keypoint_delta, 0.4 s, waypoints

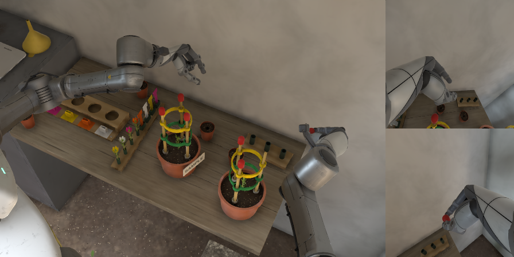R 341 926 685, -20 67 72, 95 -4 30, 8, tips 15 26 135, 19 54 135, 7 48 68, -11 46 60. L 21 895 871, 65 72 -24, -35 0 -94, 15, tips 15 -29 134, 17 -73 135, 7 -47 80, -11 -44 71. Base. Camera 2041, 0 80 60, 100 0 0

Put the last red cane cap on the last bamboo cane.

R410507440524500508509501499t502524493i503478490m500500500r500499501 L498499500502501504499500496t500500499i500500500m500500500r500500499 B500500500
